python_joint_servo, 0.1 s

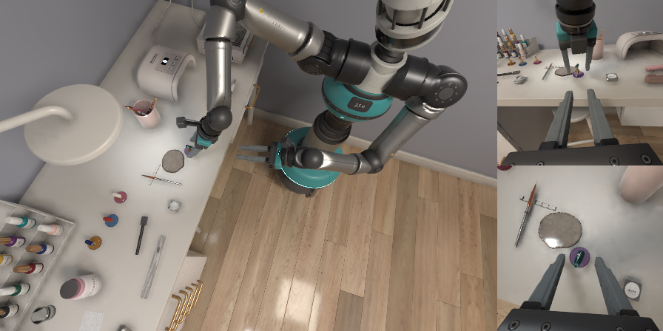R joints -19 124 -11 114 -102 57 116, 335 -486 35, 12 -46 -88, -97 -23 -1, 50. L joints 29 -5 -58 99 -132 44 -21, 309 -316 60, 12 -96 -24, -99 -12 -1, 23. Torso joints 68. Camera 625 -229 785, -36 -6 -93, -30 95 5
right.servo_j([-0.329, 2.165, -0.196, 1.991, -1.777, 0.993, 2.021])
right.gripper.move(0.050)
left.servo_j([0.508, -0.085, -1.011, 1.728, -2.313, 0.763, -0.371])
left.gripper.move(0.023)
torso.move(0.068)

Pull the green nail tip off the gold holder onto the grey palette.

right.servo_j([-0.396, 2.140, -0.169, 1.949, -1.805, 0.977, 2.032])
left.servo_j([0.508, -0.085, -1.011, 1.727, -2.311, 0.762, -0.372])
